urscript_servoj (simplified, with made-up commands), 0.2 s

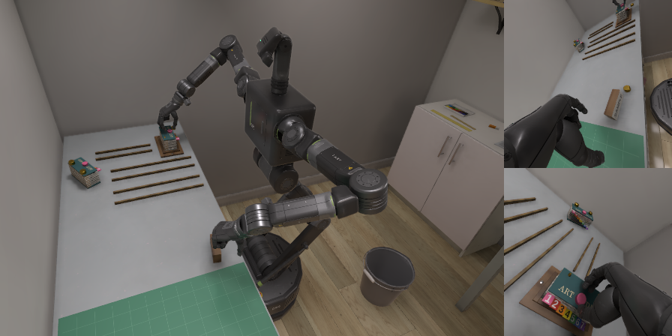R joints 26 107 -56 117 66 -23 36, 342 -479 931, -1 0 -100, 100 -1 -1, 29, tips 15 25 124, 24 68 125, 7 69 125, -10 41 64, -21 39 59. L joints 43 100 -59 118 115 -42 -44, 327 377 968, 0 0 -100, -64 77 0, 52, tips 15 -1 124, 15 -93 125, 6 -44 74, -9 -40 66, -21 -39 60. Torso joints 337. Base. Camera 566 1019 1811, -34 -72 -61, -92 39 6
right: servoj([0.4531, 1.8614, -0.9832, 2.0420, 1.1568, -0.3996, 0.6215])
right: rq_move(178)
right: set_thumb([0.015, 0.025, 0.124])
right: set_index([0.024, 0.068, 0.125])
right: set_middle([0.007, 0.069, 0.125])
right: set_ring([-0.010, 0.041, 0.064])
right: set_little([-0.021, 0.039, 0.059])
left: servoj([0.7534, 1.7446, -1.0255, 2.0625, 2.0045, -0.7372, -0.7692])
left: rq_move(116)
left: set_thumb([0.015, -0.001, 0.124])
left: set_index([0.015, -0.093, 0.125])
left: set_middle([0.006, -0.044, 0.074])
left: set_ring([-0.009, -0.040, 0.066])
left: set_little([-0.021, -0.039, 0.060])
set_torso([0.337])
set_base([0.000, 0.000, 0.0000])

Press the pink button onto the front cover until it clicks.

right: servoj([0.4529, 1.8597, -0.9846, 2.0410, 1.1541, -0.3990, 0.6231])
right: set_thumb([0.015, 0.026, 0.124])
right: set_middle([0.006, 0.069, 0.125])
right: set_ring([-0.010, 0.041, 0.066])
right: set_little([-0.021, 0.039, 0.060])
left: set_thumb([0.015, 0.000, 0.124])
set_base([0.000, 0.000, 0.0003])
